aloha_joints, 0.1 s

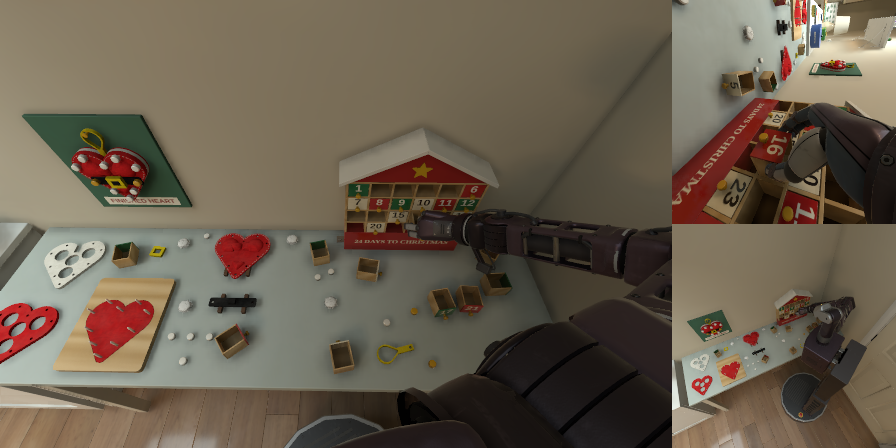R joints -19 79 -20 96 -7 8 16, 425 -417 944, 63 -31 -71, 45 90 0, 41, tips 12 12 104, 20 66 105, 5 66 105, -9 36 47, -18 35 43. Torso joints 807. Base. Head -26 52. Camera 118 -37 1521, 56 -27 -78, -44 -90 0
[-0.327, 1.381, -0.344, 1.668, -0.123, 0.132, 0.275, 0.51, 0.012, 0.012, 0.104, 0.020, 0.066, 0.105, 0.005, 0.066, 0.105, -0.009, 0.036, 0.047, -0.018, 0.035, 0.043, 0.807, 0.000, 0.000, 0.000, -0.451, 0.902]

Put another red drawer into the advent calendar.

[-0.241, 1.380, -0.423, 1.641, -0.141, 0.144, 0.301, 0.32, 0.013, 0.031, 0.100, 0.019, 0.055, 0.103, 0.005, 0.056, 0.102, -0.009, 0.036, 0.047, -0.018, 0.035, 0.043, 0.807, 0.000, 0.000, 0.000, -0.449, 0.901]
